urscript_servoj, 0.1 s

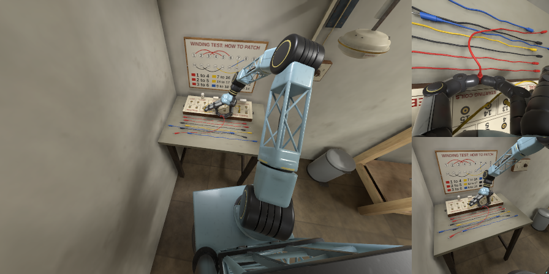R joints 23 50 22 88 8 64 -90, 729 1 45, -26 43 -86, 24 90 37, 3, tips 0 -15 159, 30 126 156, 0 11 161, -30 122 160. Torso joints 445. Base. Camera 12 195 787, 58 -7 -81, -12 -99 0
servoj([0.4052, 0.8771, 0.3759, 1.5323, 0.1370, 1.1095, -1.5707])
rq_move(251)
set_thumb([0.000, -0.015, 0.159])
set_index([0.030, 0.126, 0.156])
set_middle([0.000, 0.011, 0.161])
set_ring([-0.030, 0.122, 0.160])
set_torso([0.445])
set_base([0.000, 0.000, 0.0000])

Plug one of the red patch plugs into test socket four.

servoj([0.4331, 0.8240, 0.3894, 1.6173, 0.1556, 0.9554, -1.5946])
rq_move(255)
set_thumb([0.000, -0.001, 0.150])
set_middle([0.000, -0.012, 0.145])
set_ring([-0.030, 0.126, 0.156])
set_base([0.000, 0.000, -0.0004])
